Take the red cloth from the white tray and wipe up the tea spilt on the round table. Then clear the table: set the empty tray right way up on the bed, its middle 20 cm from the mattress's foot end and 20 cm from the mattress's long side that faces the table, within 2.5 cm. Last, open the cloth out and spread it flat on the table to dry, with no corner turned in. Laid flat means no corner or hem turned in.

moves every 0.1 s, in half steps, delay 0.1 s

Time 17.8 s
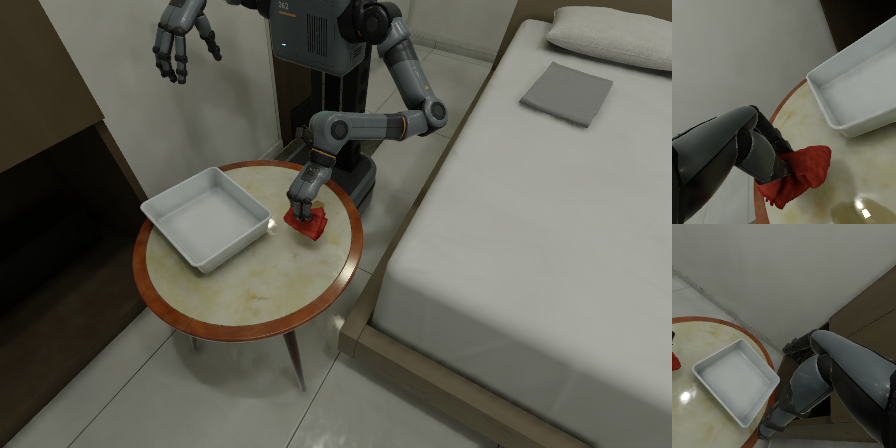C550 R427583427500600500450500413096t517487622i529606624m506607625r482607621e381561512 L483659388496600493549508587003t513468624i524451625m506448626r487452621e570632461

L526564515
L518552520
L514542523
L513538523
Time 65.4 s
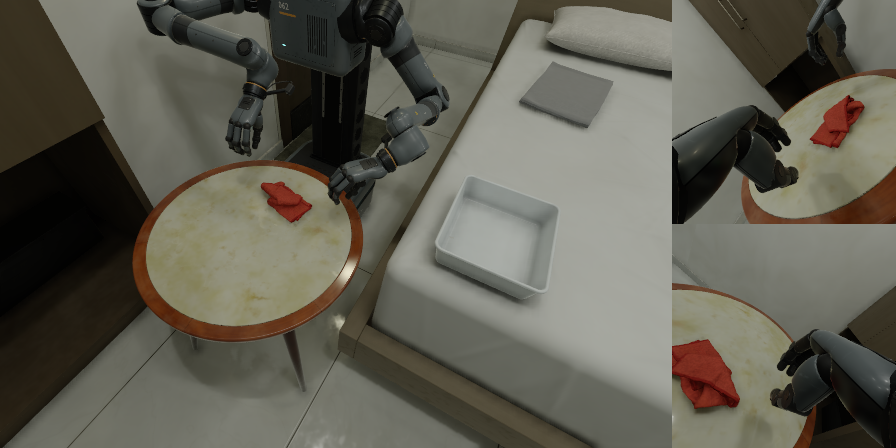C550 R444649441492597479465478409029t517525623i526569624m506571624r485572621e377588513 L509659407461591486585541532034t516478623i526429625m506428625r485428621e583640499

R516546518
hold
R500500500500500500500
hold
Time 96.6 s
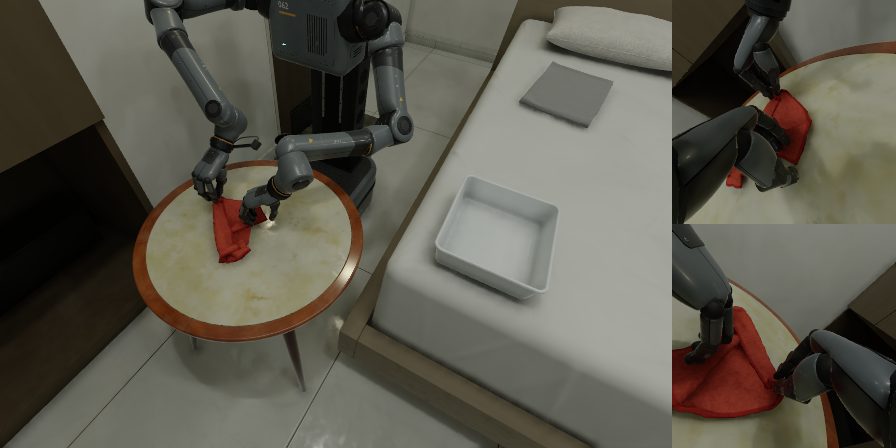C550 R417672415490598482452479415000t516538624i524551625m506550625r487548621e387579501 L452680404496600501600504491034t517478624i526428625m506428624r485428621e546638455

L500504500
hold
hold
L500502500
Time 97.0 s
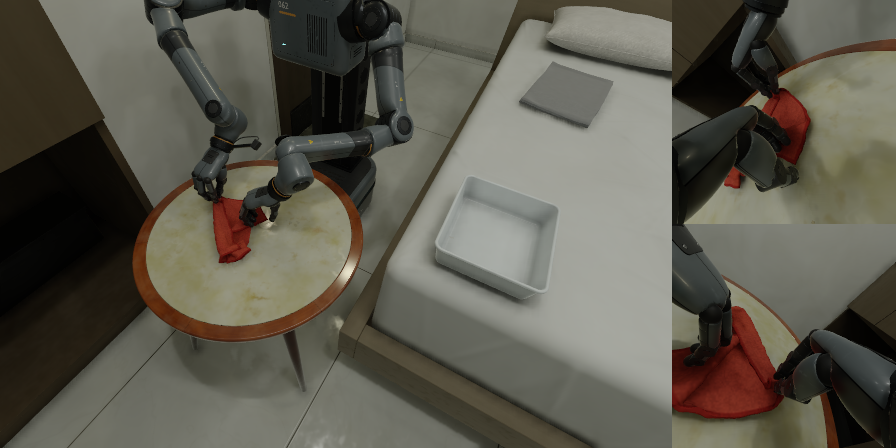C550 R417672415490598482452479415000t516538624i524551625m506550625r487548621e387579501 L452680404496600500600504491034t517478624i526428625m506429624r485428621e546638455

hold
hold
hold
hold
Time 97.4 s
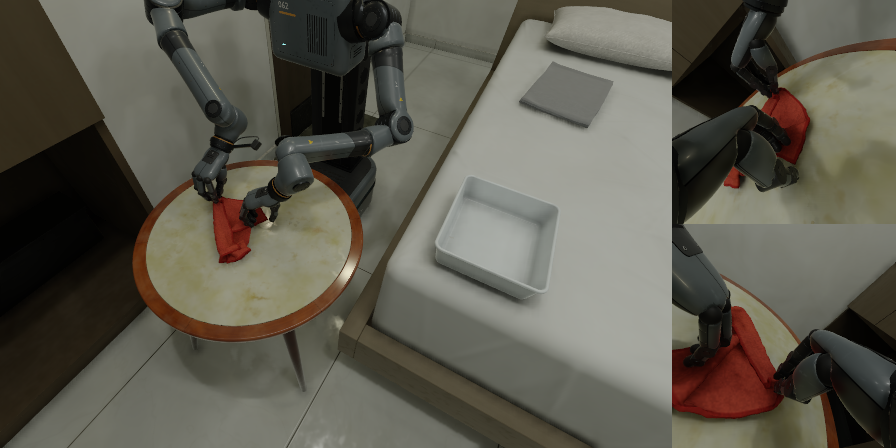C550 R417672415490598482452479415000t516538624i524551625m506550625r487548621e387579501 L452681404496600500600504491034t517478624i526428625m506429624r485428621e546638455

hold
hold
hold
hold
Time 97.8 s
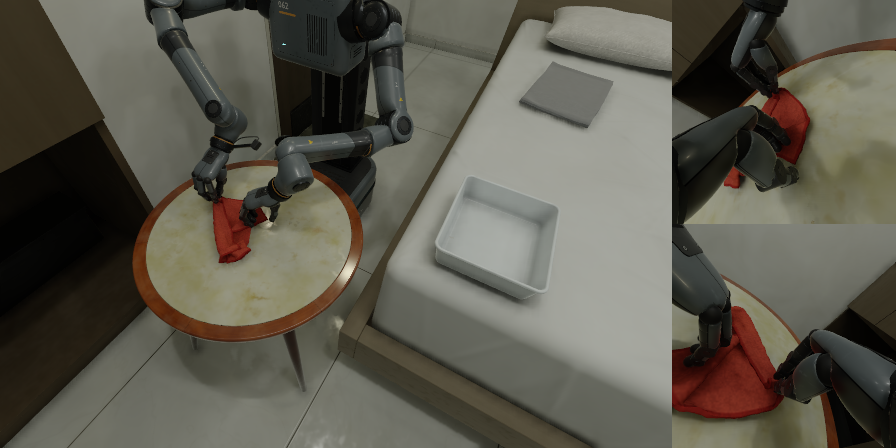C550 R417672415490598482452479415000t516538624i524551625m506550625r487548621e387579501 L452681404496600500600504491034t517478624i526428625m506429624r485428621e546638455

hold
hold
hold
hold
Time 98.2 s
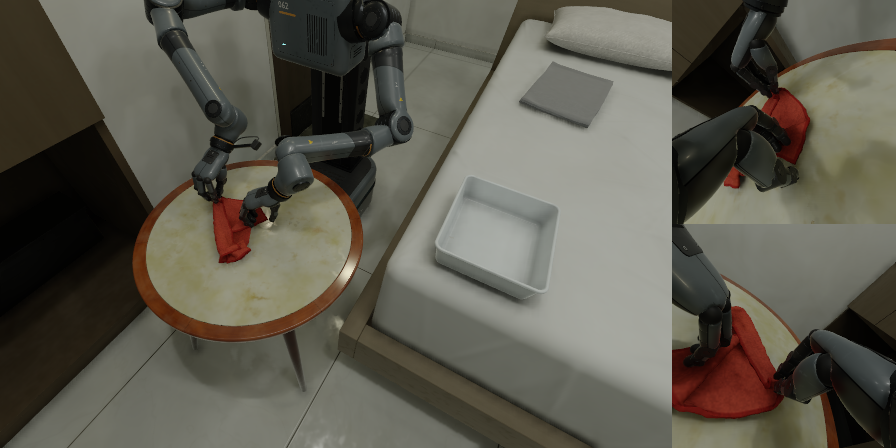C550 R417672415490598482452479415000t516538624i524551625m506550625r487548621e387579501 L452681404496600500600504491034t517478624i526428625m506429624r485428621e546638455

hold
hold
hold
hold
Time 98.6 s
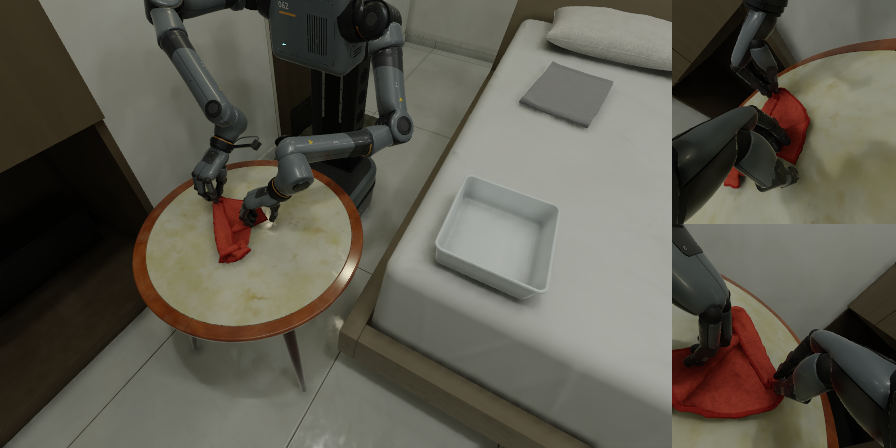C550 R417672415490598482452479415000t516538624i524551625m506550625r487548621e387579501 L452681404496600500600504491034t517478624i526428625m506429624r485428621e546638455

hold
hold
hold
hold
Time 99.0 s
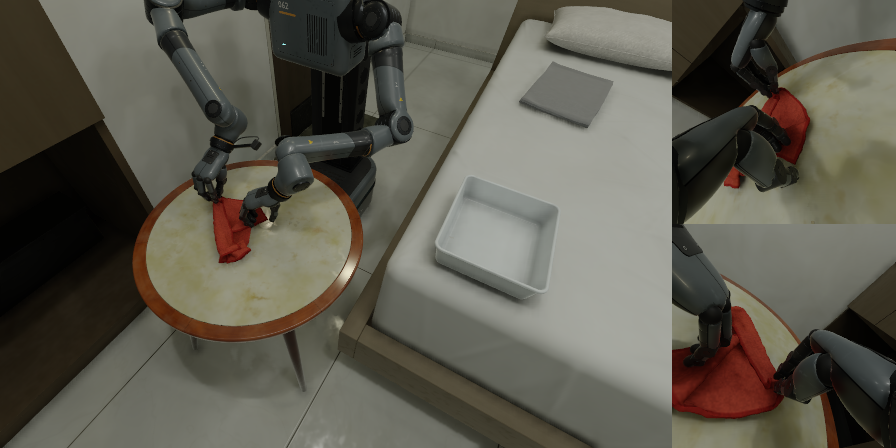C550 R417672415490598482452479415000t516538624i524551625m506550625r487548621e387579501 L452681404496600500600504491034t517478624i526428625m506429624r485428621e546638455

hold
hold
hold
hold
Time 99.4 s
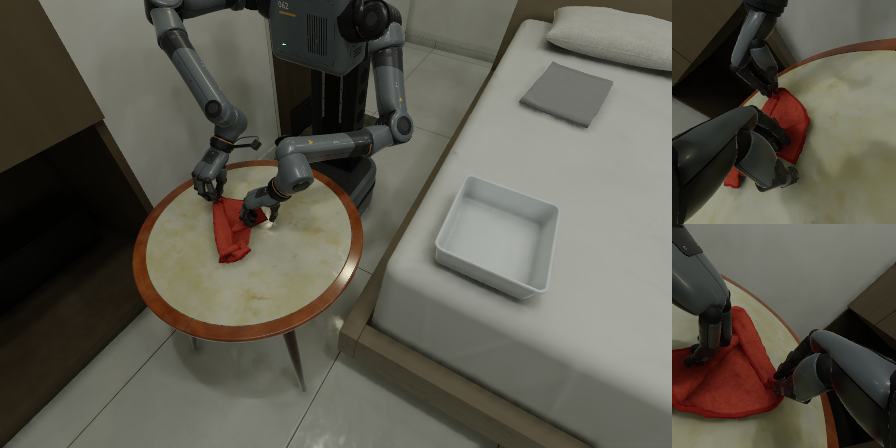C550 R417672415490598482452479415000t516538624i524551625m506550625r487548621e387579501 L452681404496600500600504491034t517478624i526428625m506429624r485428621e546638455

hold
hold
hold
hold
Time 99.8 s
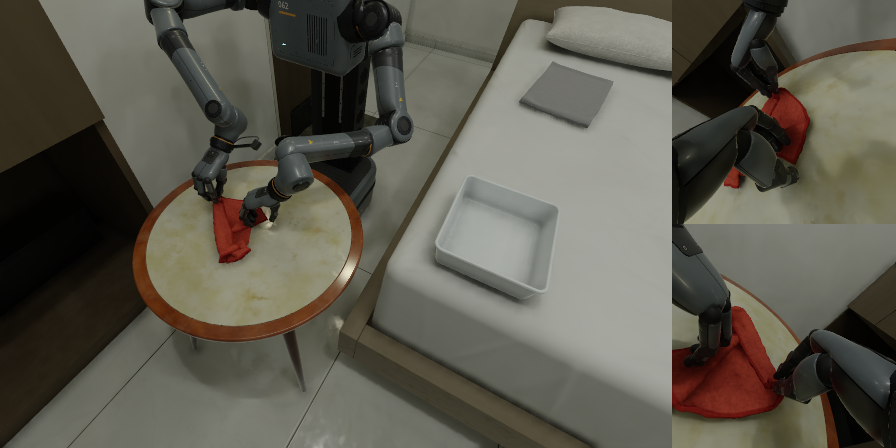C550 R417672415490598482452479415000t516538624i524551625m506550625r487548621e387579501 L452681404496600500600504491034t517478624i526428625m506429624r485428621e546638455

hold
hold
hold
hold
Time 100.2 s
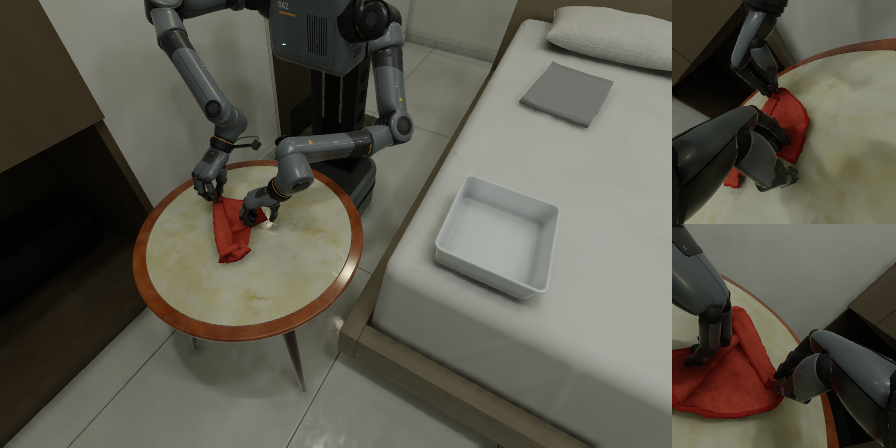C550 R417672415490598482452479415000t516538624i524551625m506550625r487548621e387579501 L452681404496600500600504491034t517478624i526428625m506429624r485428621e546638455

hold
hold
hold
hold
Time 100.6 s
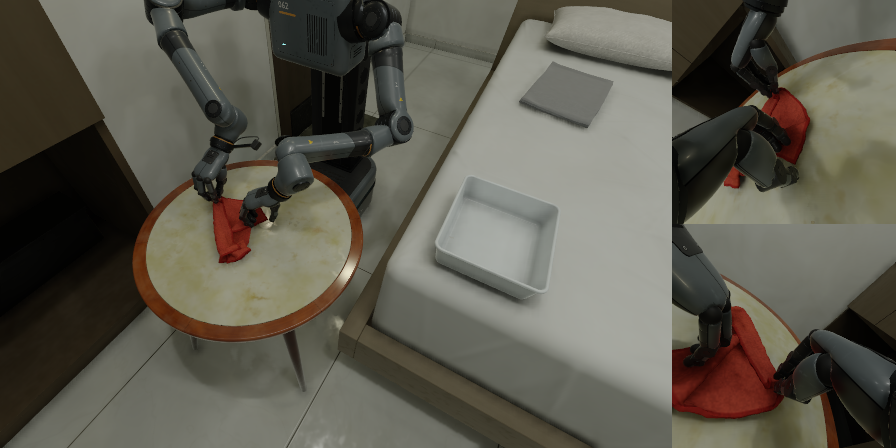C550 R417672415490598482452479415000t516538624i524551625m506550625r487548621e387579501 L452681404496600500600504491034t517478624i526428625m506429624r485428621e546638455

hold
hold
L496502500t500496500i499506500m500504500r500504500
L492504501500502498500t500495500i499507500m500505500r500505500
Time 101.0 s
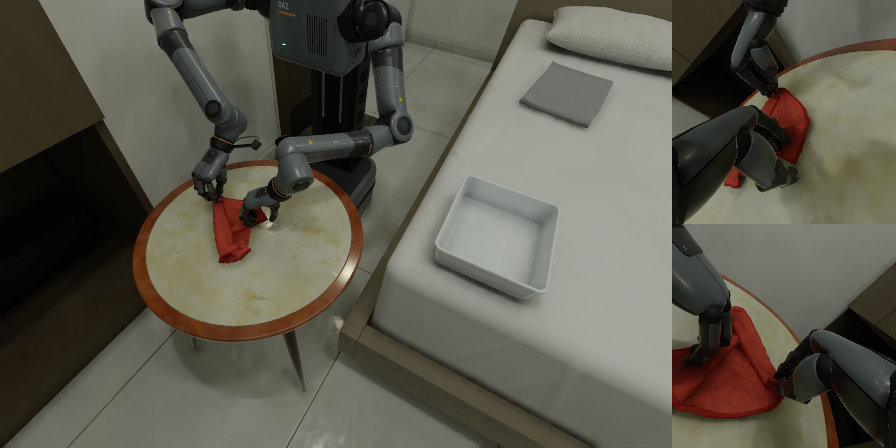C550 R417672415490598482452479415000t516538624i524551625m506550625r487548621e387579501 L452681404496600500600504491034t517478624i526428625m506429624r485428621e546638455

L496504500t500494500i499507499r500505500
L504504500t500495500i499507499m500505500r500506500
L508504499t500495500i499506500m500505500r500506500
L508504499t500495500m500505500r500506500
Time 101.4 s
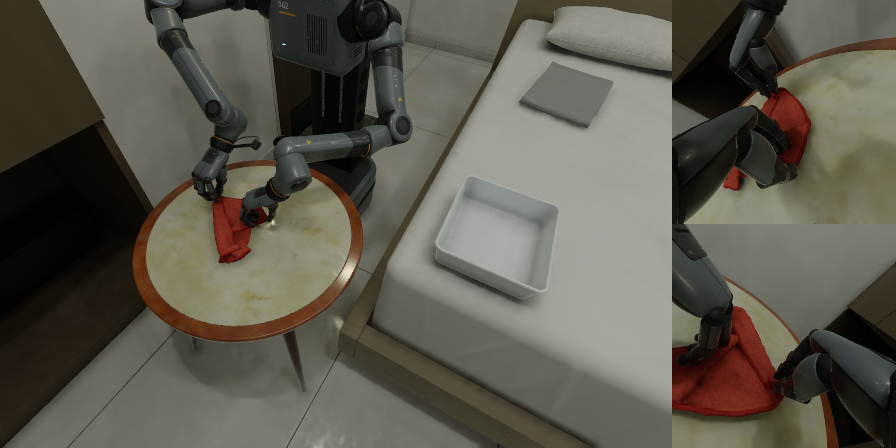C550 R417671415490598482452479415000t516538624i524551625m506550625r487548621e387579501 L452681404497600500599503490020t517473624i525437624m506435624r486435621e545638455

L506504499t500495500i500505500m500505500r501506500
L506504499t500495500i499506500m500505500r501506500
L508506499t500494500i499506500m500505500r501506500
L508506499t500494500i499506500m500505500r501506500
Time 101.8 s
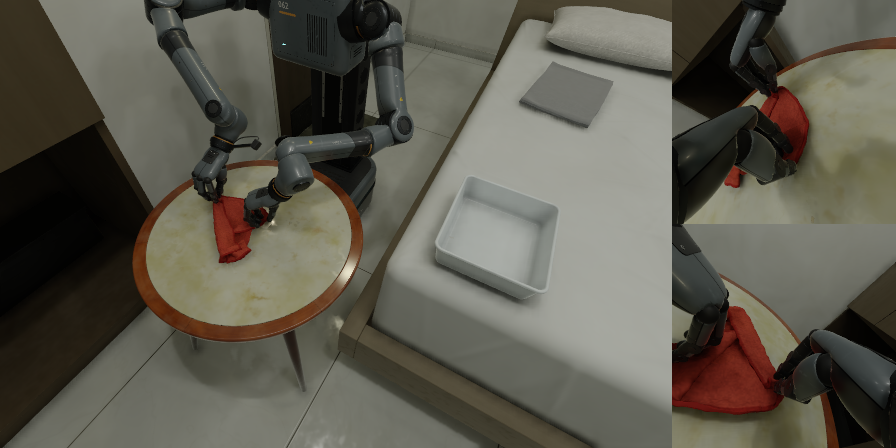C550 R417671415490598482452479415000t516538624i524551625m506550625r487548621e387579501 L453681404497600500599503490009t517468624i524443625m506441625r486442621e546638455

L506506501t499494499i499507499m500505500r501506500
L506506501t499494500i499507499m500505500r501506500
Lt500494500m500505500r501506499
Lt500494500m500505500
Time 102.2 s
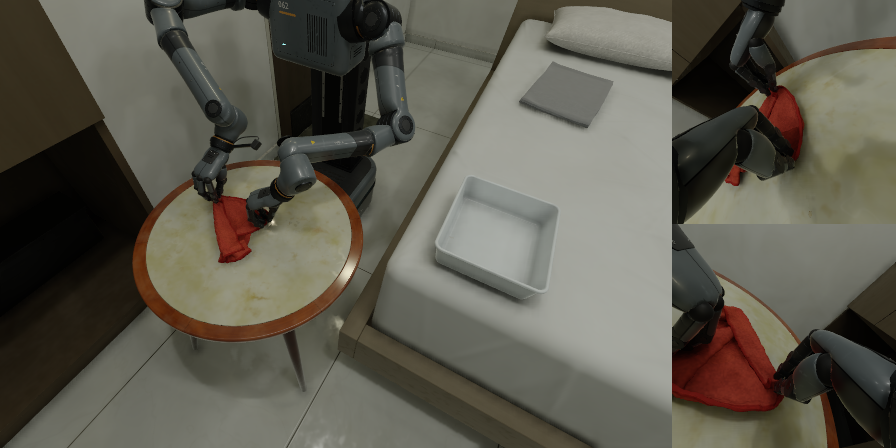C550 R417671415490598482452479415000t516538624i524551625m506550625r487548621e387579501 L454681404497600500599503490000t517462624i524449625m506447625r487450622e547638455

Lt500492499m500505500
L502502500t500491497i500504499m500502499
L502490500t502482494i499508497m500504498
L504472500500498502500t503475490i499513495m500507496
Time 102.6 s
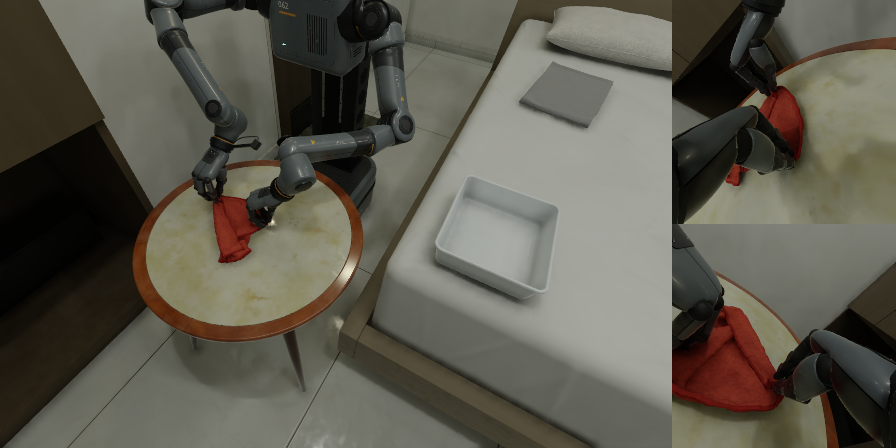C550 R417672415490598482452479415000t516538624i524551625m506550625r487548621e387579501 L454680404497600500599503490000t516461625i524451624m506449625r487453621e547638455

L506456497499490506500t503474490i499514494
L510452497499482510500
L513452495499476512500t504476490
L513456495500474514500
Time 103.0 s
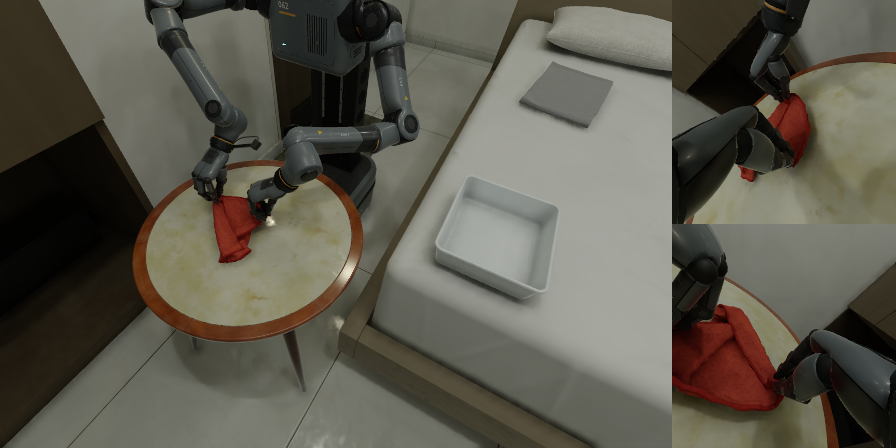C550 R417672415490598482452479415000t516538624i524551625m506550625r487548621e387579501 L456671403492600499600508499000t515459624i524451624m506449625r487453621e550638456

L510472497501484510500
hold
L500500500500500500500
hold
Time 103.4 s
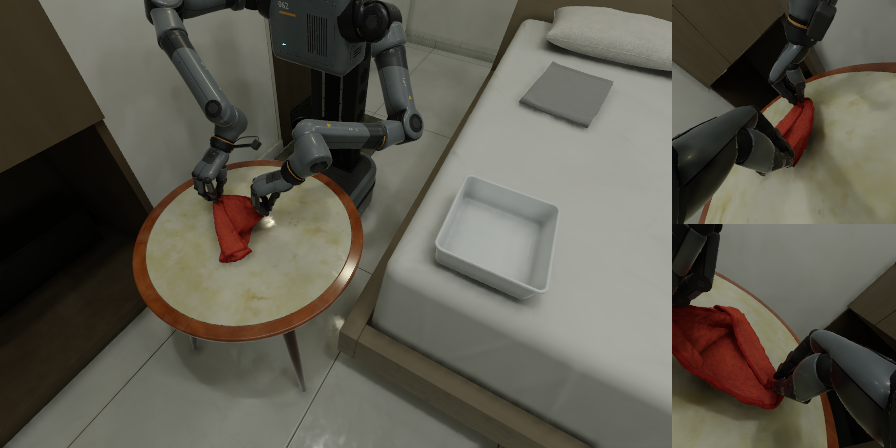C550 R417672415490598482452479415000t516538624i524551625m506550625r487548621e387579501 L457666403486599499599514509000t515459624i524451624m506449625r487453621e554639459

hold
hold
hold
hold
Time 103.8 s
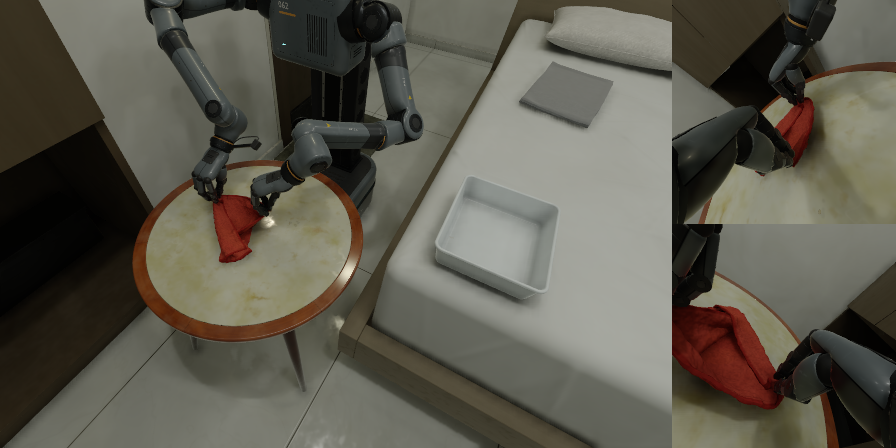C550 R417672415490598482452479415000t516538624i524551625m506550625r487548621e387579501 L457666403486599499599514509000t515459624i524451624m506449625r487453621e554639459

hold
hold
hold
hold
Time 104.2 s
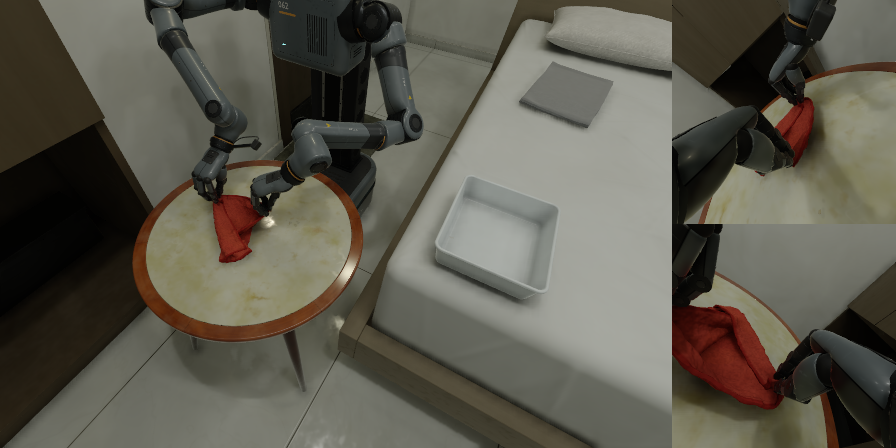C550 R417672415490598482452479415000t516538624i524551625m506550625r487548621e387579501 L457666403486599499599514509000t515459624i524451624m506449625r487453621e554639459

hold
hold
hold
hold
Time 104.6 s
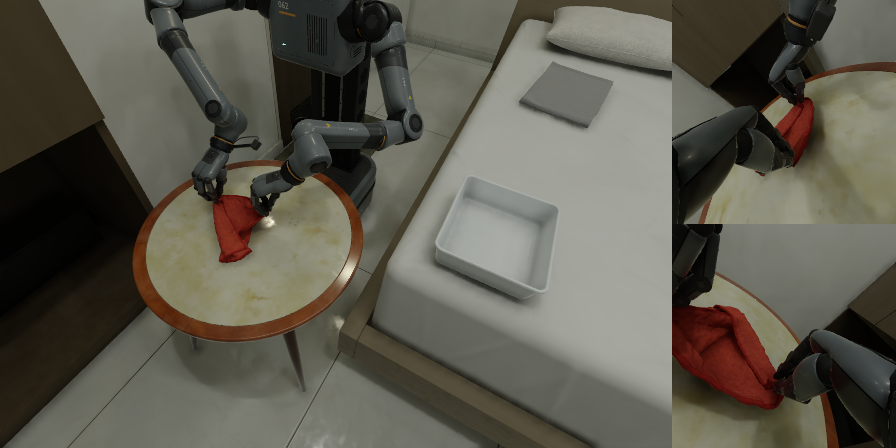C550 R417672415490598482452479415000t516538624i524551625m506550625r487548621e387579501 L457666403486599499599514509000t515459624i524451624m506449625r487453621e554639459

hold
hold
hold
hold
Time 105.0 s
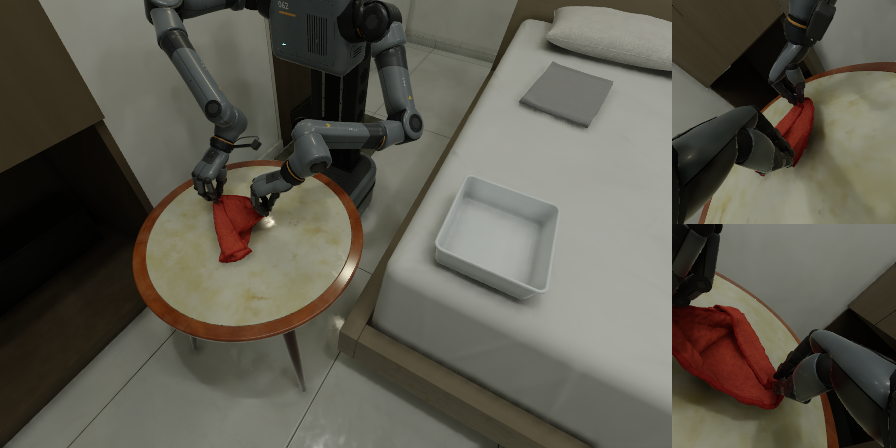C550 R417672415490598482452479415000t516538624i524551625m506550625r487548621e387579501 L457666403486599499599514509000t515459624i524451624m506449625r487453621e554639459

hold
hold
hold
hold
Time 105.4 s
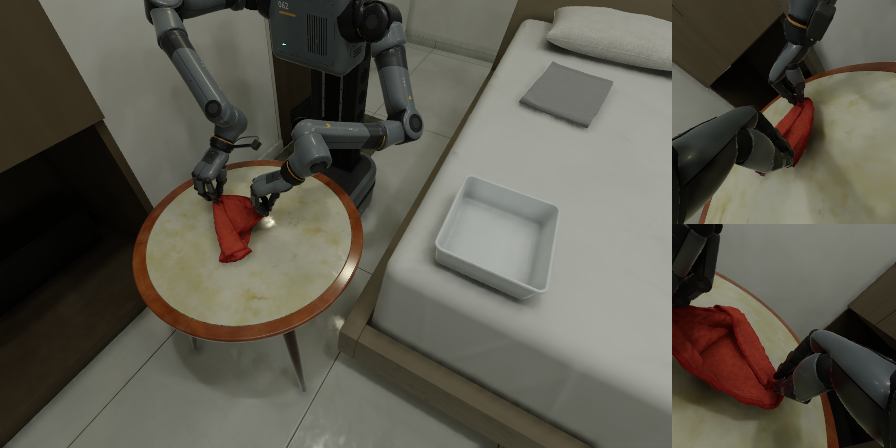C550 R417672415490598482452479415000t516538624i524551625m506550625r487548621e387579501 L457666403486599499599514509000t515459624i524451624m506449625r487453621e554639459

hold
hold
hold
hold
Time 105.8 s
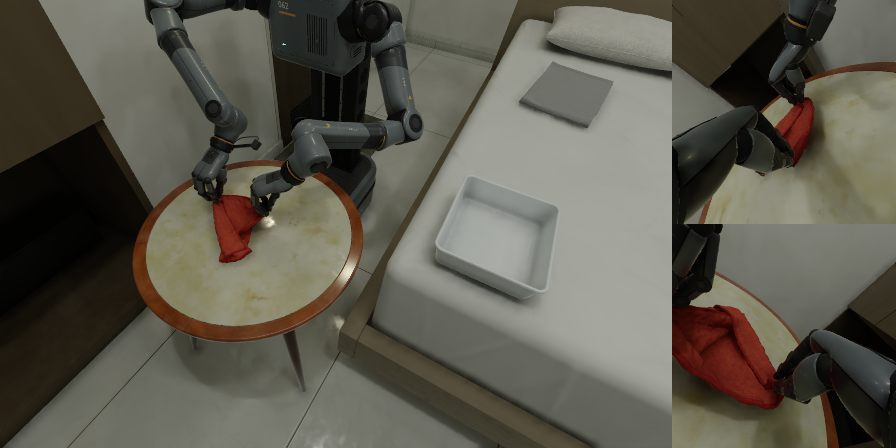C550 R417672415490598482452479415000t516538624i524551625m506550625r487548621e387579501 L457666403486599499599514509000t515459624i524451624m506449625r487453621e554639459

hold
hold
hold
hold
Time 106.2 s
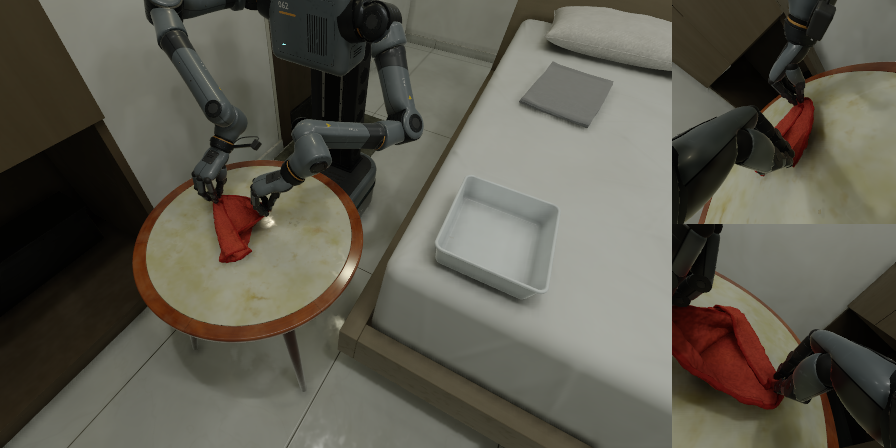C550 R417672415490598482452479415000t516538624i524551625m506550625r487548621e387579501 L457666403486599499599514509000t515459624i524451624m506449625r487453621e554639459

hold
hold
hold
hold
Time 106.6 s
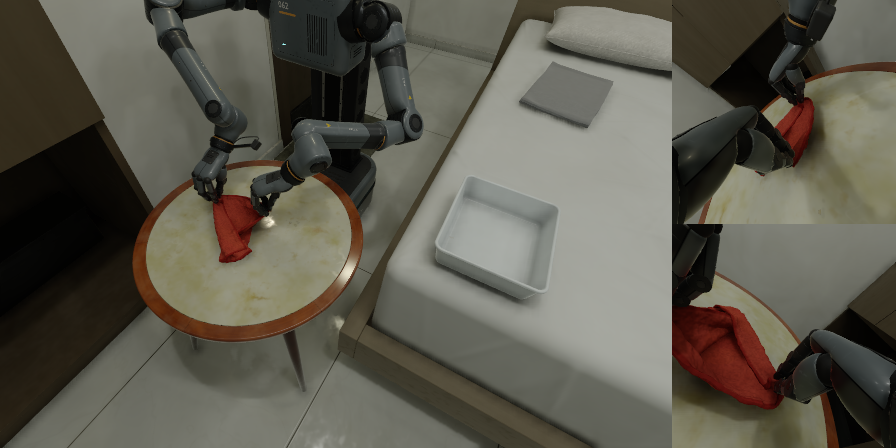C550 R417672415490598482452479415000t516538624i524551625m506550625r487548621e387579501 L457666403486599499599514509000t515459624i524451624m506449625r487453621e554639459

hold
hold
hold
hold
